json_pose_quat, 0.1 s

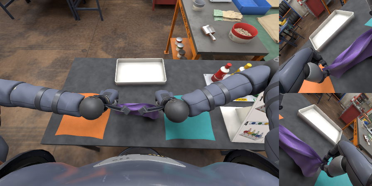R 360 -90 957, 0 0 -100, 100 8 0, 0, tips 15 35 124, 17 49 125, 7 45 63, -10 43 56, -22 42 51. L 366 117 956, 0 0 -100, -99 16 0, 0, tips 16 -39 123, 16 -54 124, 7 -45 63, -10 -43 56, -22 -41 51. Base. Head 0 60. Camera 117 0 1503, 50 0 -87, 0 -100 0
{"right": {"position": [0.360, -0.090, 0.957], "rotation": [0.001, 0.677, 0.736, 0.002], "gripper": 0.000, "thumb": [0.015, 0.035, 0.124], "index": [0.017, 0.049, 0.125], "middle": [0.007, 0.045, 0.063], "ring": [-0.010, 0.043, 0.056], "little": [-0.022, 0.042, 0.051]}, "left": {"position": [0.366, 0.117, 0.956], "rotation": [0.002, 0.649, -0.761, -0.001], "gripper": 0.000, "thumb": [0.016, -0.039, 0.123], "index": [0.016, -0.054, 0.124], "middle": [0.007, -0.045, 0.063], "ring": [-0.010, -0.043, 0.056], "little": [-0.022, -0.041, 0.051]}, "base": [0.000, 0.000, 0.000], "head": [-0.001, 1.049]}

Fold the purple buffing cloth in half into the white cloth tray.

{"right": {"position": [0.376, -0.092, 0.965], "rotation": [0.002, 0.674, 0.739, 0.002], "thumb": [0.019, 0.063, 0.112], "index": [0.022, 0.024, 0.111]}, "left": {"position": [0.380, 0.116, 0.964], "thumb": [0.019, -0.064, 0.112], "index": [0.021, -0.030, 0.112], "middle": [0.007, -0.044, 0.063], "ring": [-0.011, -0.042, 0.056], "little": [-0.021, -0.040, 0.052]}, "head": [-0.001, 1.047]}
